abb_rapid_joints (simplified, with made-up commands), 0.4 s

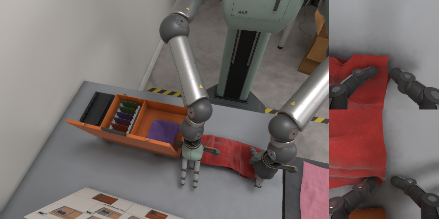R joints 96 9 -125 53 -60 25 138, 695 -127 30, 6 7 -100, 100 4 6, 18, tips 0 -19 145, 23 103 129, 0 17 146, -23 103 129. L joints 96 5 -126 48 -60 29 -40, 693 106 31, 2 -8 -100, 100 0 2, 17, tips 0 18 145, 23 -100 131, 0 -17 147, -23 -100 131. Torso joints 671. Base. Camera 1020 -73 896, -51 -23 -83, -29 95 -9
T_ROB_R: MoveAbsJ [96.4,8.7,-124.6,52.6,-60.2,24.7,137.7], v10, fine, tool0;
T_ROB_R: g_MoveTo 17.9;
T_ROB_R: Set_thumb [0.0,-18.8,144.8];
T_ROB_R: Set_index [23.0,102.5,129.3];
T_ROB_R: Set_middle [0.0,16.8,146.4];
T_ROB_R: Set_ring [-23.0,102.7,129.1];
T_ROB_L: MoveAbsJ [96.0,4.8,-126.4,48.4,-60.5,29.4,-39.8], v10, fine, tool0;
T_ROB_L: g_MoveTo 17.2;
T_ROB_L: Set_thumb [0.0,18.1,144.6];
T_ROB_L: Set_index [23.0,-100.2,131.3];
T_ROB_L: Set_middle [0.0,-16.8,146.7];
T_ROB_L: Set_ring [-23.0,-100.3,131.4];
Set_torso [670.9];
Set_base [0.0,0.0,0.0];

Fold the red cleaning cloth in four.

T_ROB_R: MoveAbsJ [98.9,11.8,-122.0,58.8,-59.3,18.8,140.0], v80, fine, tool0;
T_ROB_R: g_MoveTo 17.7;
T_ROB_R: Set_thumb [0.0,-18.5,144.8];
T_ROB_R: Set_index [23.0,102.5,129.4];
T_ROB_R: Set_middle [0.0,17.1,146.2];
T_ROB_R: Set_ring [-23.0,103.0,129.0];
T_ROB_L: MoveAbsJ [98.9,8.9,-123.3,56.5,-59.1,21.9,-37.0], v100, fine, tool0;
T_ROB_L: g_MoveTo 17.7;
T_ROB_L: Set_thumb [0.0,18.2,144.6];
T_ROB_L: Set_index [23.0,-103.4,128.2];
T_ROB_L: Set_middle [0.0,-17.0,146.8];
T_ROB_L: Set_ring [-23.0,-103.1,129.0];
Set_base [0.0,-0.2,0.0];
